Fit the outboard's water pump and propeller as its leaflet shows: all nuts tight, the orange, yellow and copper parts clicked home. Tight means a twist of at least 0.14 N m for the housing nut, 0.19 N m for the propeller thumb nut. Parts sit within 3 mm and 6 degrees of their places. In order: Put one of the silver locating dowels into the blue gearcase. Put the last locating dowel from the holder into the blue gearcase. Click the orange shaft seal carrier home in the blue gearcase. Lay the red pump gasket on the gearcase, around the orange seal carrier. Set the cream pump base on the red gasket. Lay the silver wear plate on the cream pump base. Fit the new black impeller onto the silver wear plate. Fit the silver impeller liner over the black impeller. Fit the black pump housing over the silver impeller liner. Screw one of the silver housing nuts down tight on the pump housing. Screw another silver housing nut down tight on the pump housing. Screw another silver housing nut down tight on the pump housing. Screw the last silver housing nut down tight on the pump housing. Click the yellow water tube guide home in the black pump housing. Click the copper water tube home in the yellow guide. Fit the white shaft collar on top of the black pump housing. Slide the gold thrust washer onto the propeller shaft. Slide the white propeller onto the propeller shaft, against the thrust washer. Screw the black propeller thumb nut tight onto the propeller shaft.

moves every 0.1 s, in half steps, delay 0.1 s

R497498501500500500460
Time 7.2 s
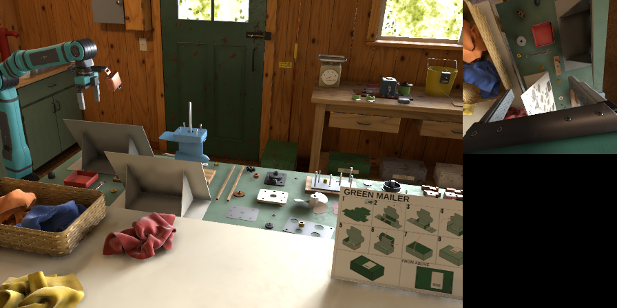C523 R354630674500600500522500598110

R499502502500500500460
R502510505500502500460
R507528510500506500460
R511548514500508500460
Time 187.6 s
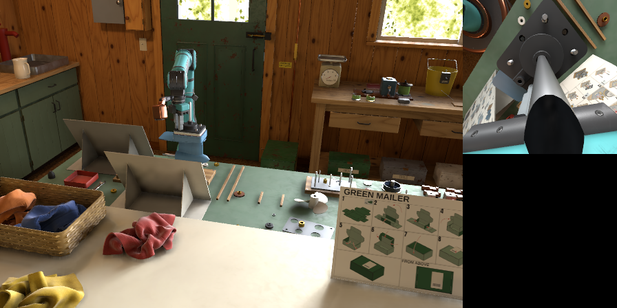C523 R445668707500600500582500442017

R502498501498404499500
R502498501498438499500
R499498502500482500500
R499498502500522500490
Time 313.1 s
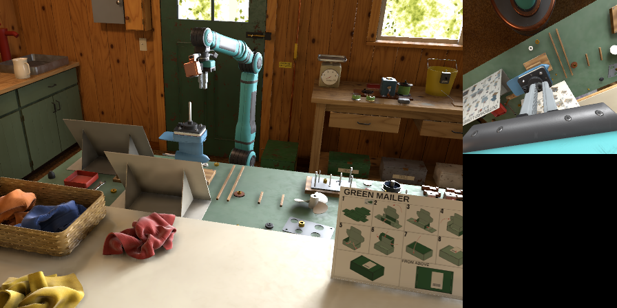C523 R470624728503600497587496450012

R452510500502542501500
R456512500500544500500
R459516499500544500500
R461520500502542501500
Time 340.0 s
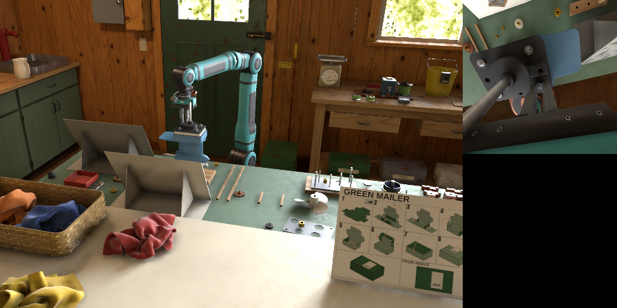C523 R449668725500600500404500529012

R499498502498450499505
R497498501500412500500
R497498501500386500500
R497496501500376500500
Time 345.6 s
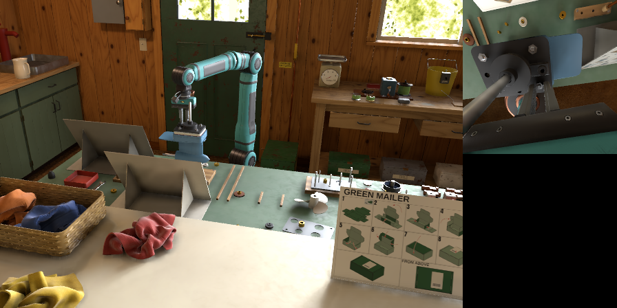C523 R449668725500600500400500498017

R497498501500376500500
R498498499500372500500
R498498499499372502500
R499498497499372502500
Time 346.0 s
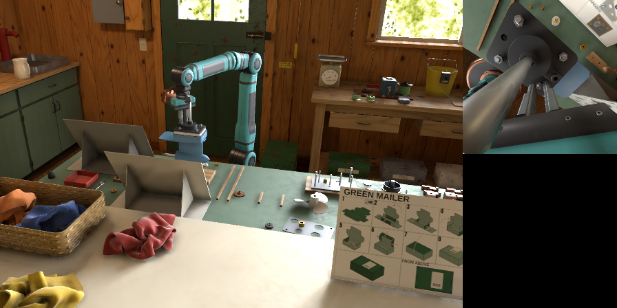C523 R448668725501600500434501425017

R499498497499374502500
R501498498500394500500
R500498500500426500500
R502496501500470500500
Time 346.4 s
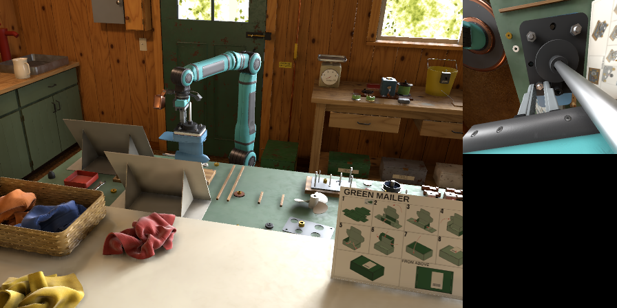C523 R448668724500600501497501400017

R501496503497510501490
R503498503497556501500
R504498506500594500500
R504498506500620500500
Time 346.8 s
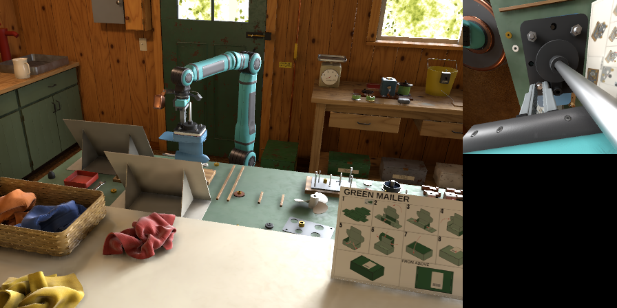C523 R448668725500600500471500404012

R506498507500628500500
R506498507500628500500
R506498505501626498500
R507498503501626498500
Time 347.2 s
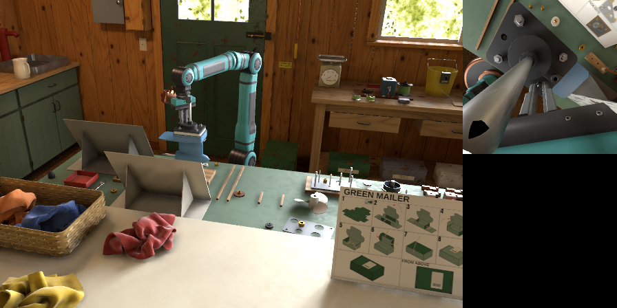C523 R448668725500600500410500457012

R507498503501624498500
R505498502501604498500
R505498502501576498500
R504498502501534498500
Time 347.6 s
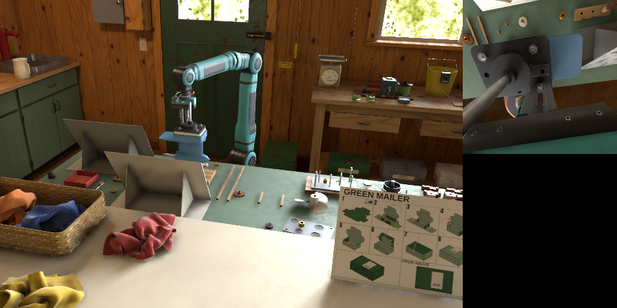C523 R449668725500600500403500525012

R501498503500494500510
R499498502500450500505
R499498502500412500500
R497498501500388500500
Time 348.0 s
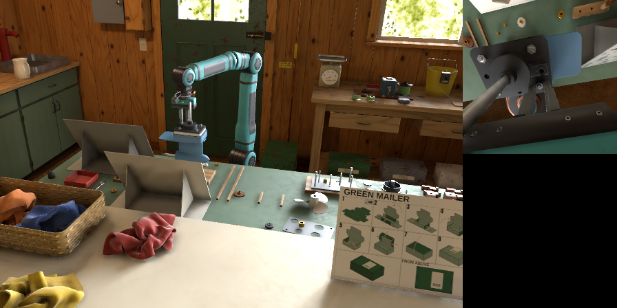C523 R449668725500600500400500501017

R497498501500376500500
R497498501500374500500
R498498499500372500500
R499498497500372500500
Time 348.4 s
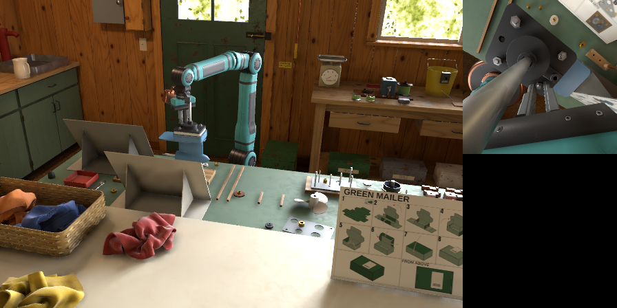C523 R448668725501600500430501428017

R499496497499372502500
R501496498499390502500
R500496500497418501500
R502498501
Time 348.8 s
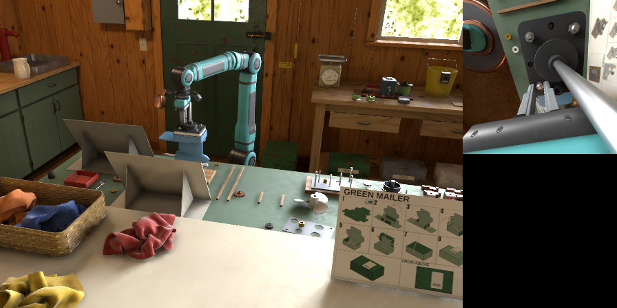C523 R448668724500600500495500400017

R501498503500502500500
R503498503500548500490
R503498503500588500500
R504498506500614500500
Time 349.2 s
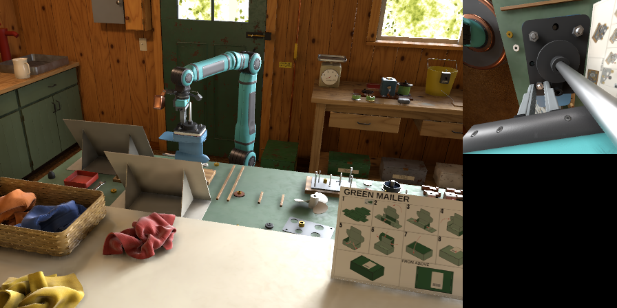C523 R448668724500600500474500403014

R504498506500626500500
R506498507500628500500
R506498505500628500500
R506498505500626500500
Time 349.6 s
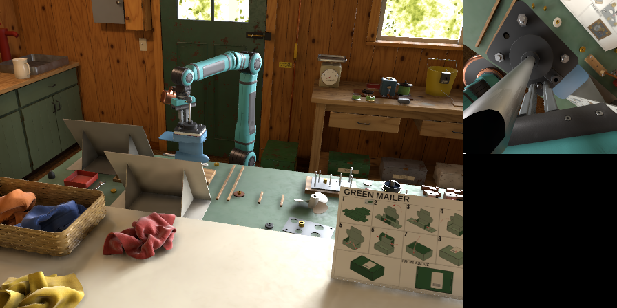C523 R448668725500600500411500454013

R507498503501624498500
R505498502501610498500
R505498502501582498500
R504498502501550498500
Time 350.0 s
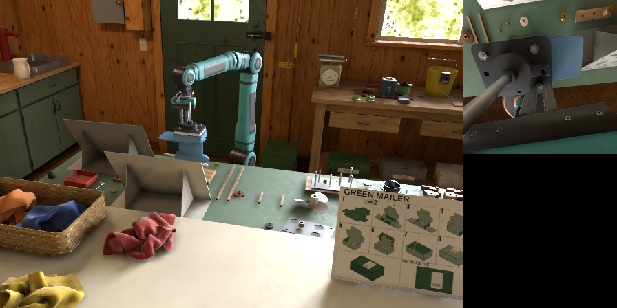C523 R449668725500600500403500523013

R504498502501524498500
hold
hold
hold
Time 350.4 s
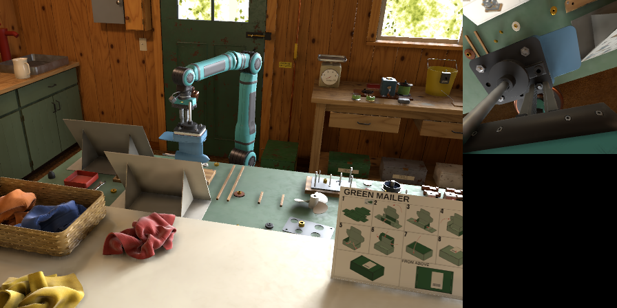C523 R449668725500600500406500533013

R501498503500484500500
R501498503500462500510
R498498504500428500504
R497498503500402500500
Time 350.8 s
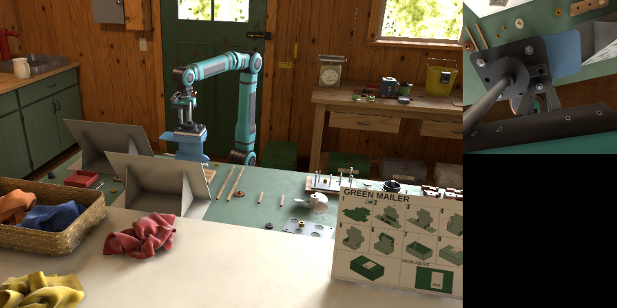C523 R449668725500600500401500511017

R497498501500382500500
R498498499500376500500
R498498499499372502500
R498496499499372502500
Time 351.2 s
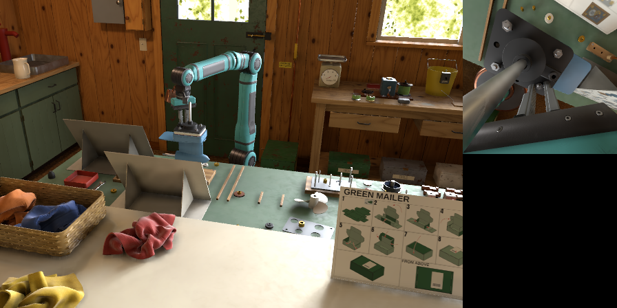C523 R448668725501600500422501437017

R498496499499372502500
R499498497500376500500
R501498498500400500500
R503498499500434500500
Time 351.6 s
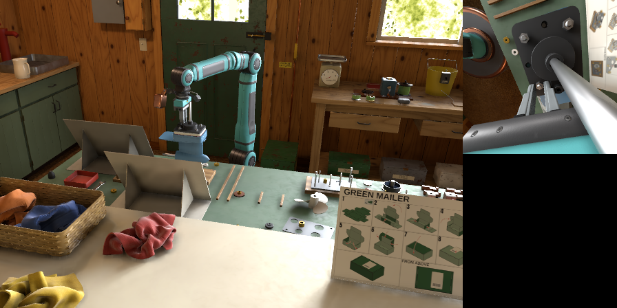C523 R448668724500600501489501401017

R502496501498480499500
R502498501498520499490
R503498503499564502500
R502498505499600502500
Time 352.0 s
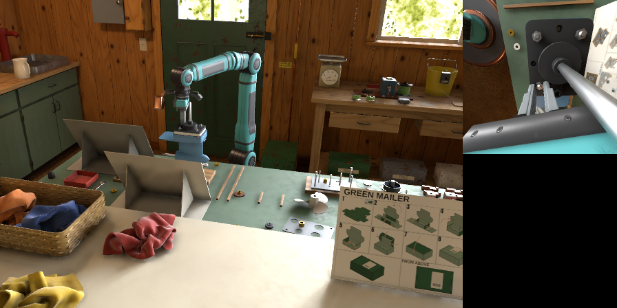C523 R448668724500600500485500401014

R503498508500622500500
R504498506500628500500
R506498507500628500500
R506498505500628500500
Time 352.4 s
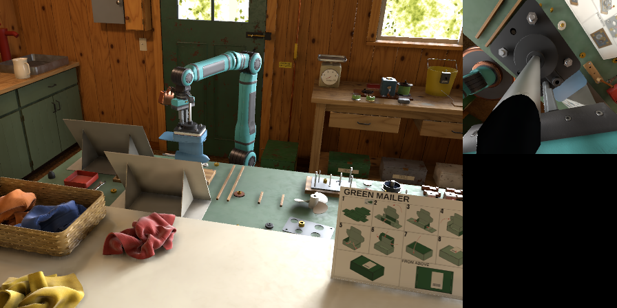C523 R448668725500600500418500443014

R506498505501626498500
R507498503501622498500
R505498502501598498500
R505498502501570498500
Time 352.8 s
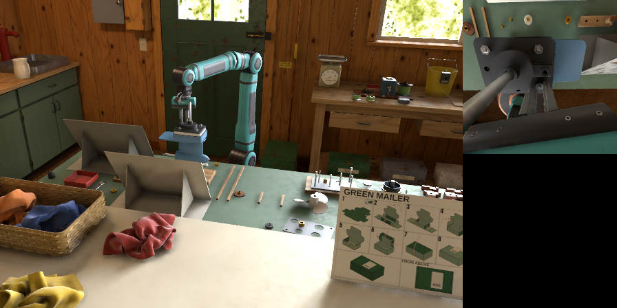C523 R449668725500600500401500516014

R503498503501538498500
hold
R502498501500504500500
hold
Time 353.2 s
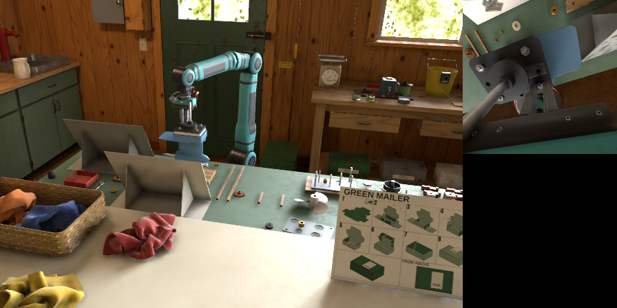C523 R449668725500600500406500533013

hold
R501498503500486500500
R499498502500468500510
R499498502500434500504
R497498501500404500500
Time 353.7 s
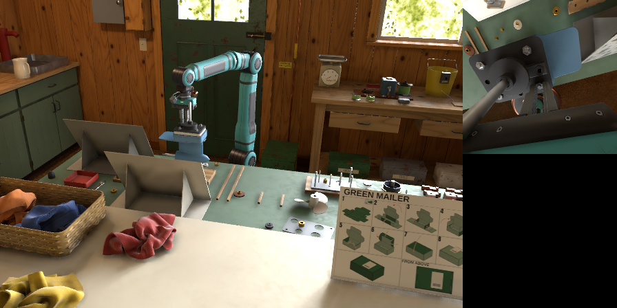C523 R449668725501600500402500521023

R497496501500382500500
R497496501499376502500
R498498499499374502500
R498498499499372502500
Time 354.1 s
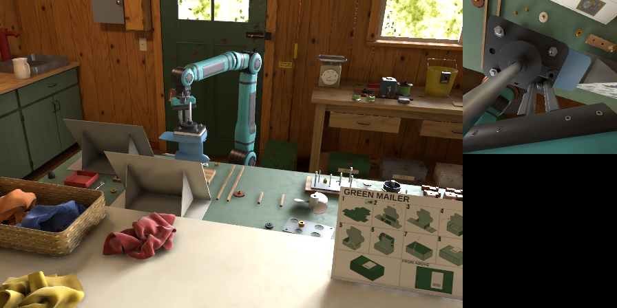C523 R448668725500600500414501448017

R499498497500372500500
R499496497500376500500
R501498498500404500500
R502498501498438499500
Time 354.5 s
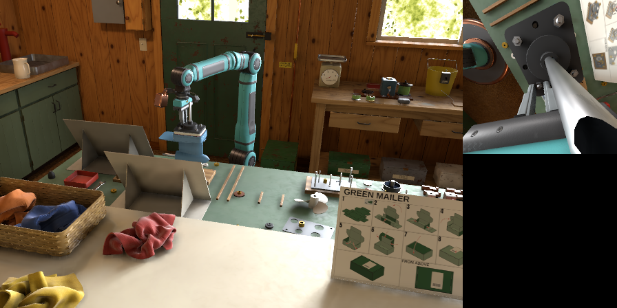C523 R448668724500600501479501402017

R501498503498482499500
R501498503497518501490
R503498503499562502500
R504498506500598500500
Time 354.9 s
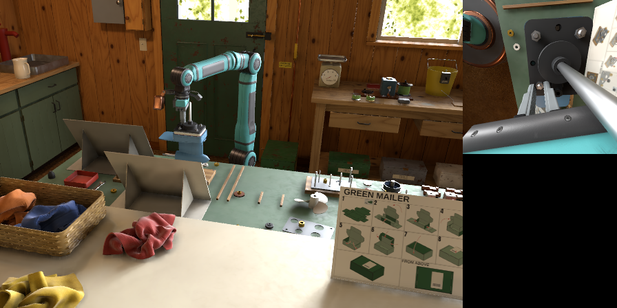C523 R448668724500600500487500401013

R506498507500622500500
R506498507500626500500
R505498504500600500500
R505498504501568498500
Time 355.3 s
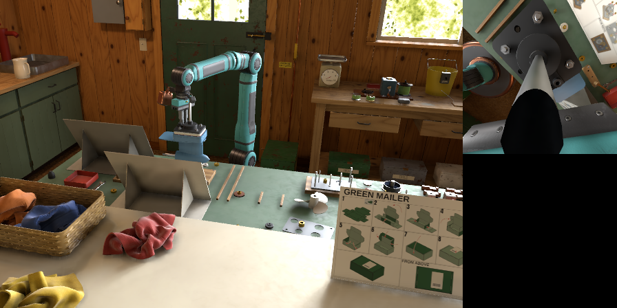C523 R448668725500600499424499435014

R503498503501536498500
hold
hold
hold
